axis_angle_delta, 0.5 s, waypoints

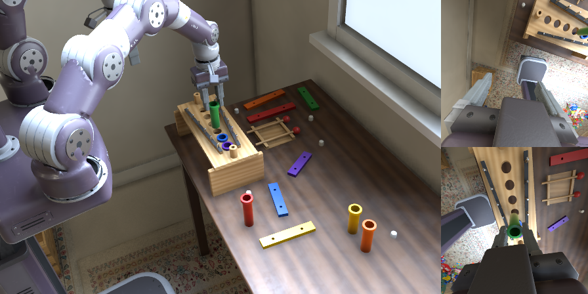R 494 88 946, 0 0 -100, 99 -12 0, 33. L 343 313 1064, 0 0 -100, 0 -100 0, 94. Base. Camera 36 -942 1743, 31 69 -65, 87 -48 -10

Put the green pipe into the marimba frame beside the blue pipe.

right position: 0.3 0.2 -3.8; rotation: 0.41 -0.79 -0.46 0.2; gripper: 2.3
left position: 0.0 0.0 0.0; rotation: 0.38 0.92 0.06 0.1
base: 0.0 0.0 0.0
